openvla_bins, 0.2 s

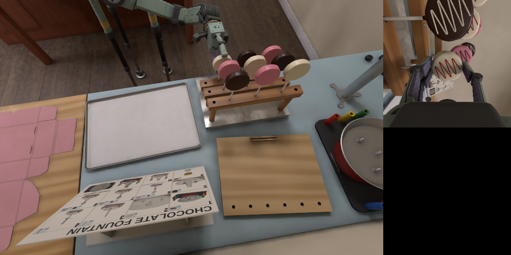R 108 -236 660, 16 91 -39, 0 -40 -92, 66. Base. Camera 694, -4 -40 -92

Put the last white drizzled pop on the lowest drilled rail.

127 128 128 128 128 128 180 128 128 128
